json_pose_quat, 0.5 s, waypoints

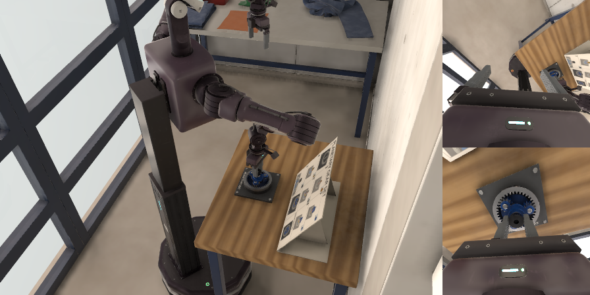R 240 -198 92, 0 0 -100, -89 -46 0, 31. L 485 162 480, 0 0 -100, 0 -100 0, 110. Base. Camera -434 -1274 1428, 31 66 -68, 87 -49 -7
{"right": {"position": [0.240, -0.198, 0.092], "rotation": [0.001, 0.854, -0.520, -0.001], "gripper": 0.031}, "left": {"position": [0.485, 0.162, 0.480], "rotation": [0.001, -1.000, 0.000, 0.001], "gripper": 0.110}, "base": [0.000, 0.000, 0.000]}

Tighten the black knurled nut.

{"right": {"position": [0.241, -0.196, 0.092], "rotation": [0.000, 0.495, -0.869, -0.002], "gripper": 0.020}}
